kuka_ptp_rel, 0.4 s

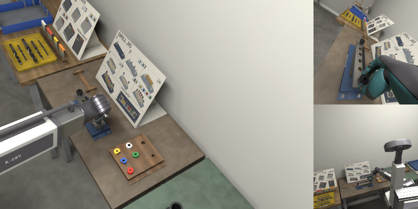R joints -21 78 77 33 -58 -63, 575 310 92, -1 0 -100, 31 95 -1, 22, tips 15 29 122, 24 66 123, 6 66 122, -8 29 71, -16 30 62. Torso joints 704. Base. Camera 361 -523 1093, 36 59 -72, 89 -44 9

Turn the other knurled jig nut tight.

PTP_REL {A1 -7.77, A2 -0.79, A3 -36.6, A4 -35.52, A5 13.58, A6 64.93}
GRIP(7.7)
SET_ring({ring_x 0.2, ring_y -1.0, ring_z -3.4})
SET_little({little_x -0.5, little_y 0.9, little_z -2.4})
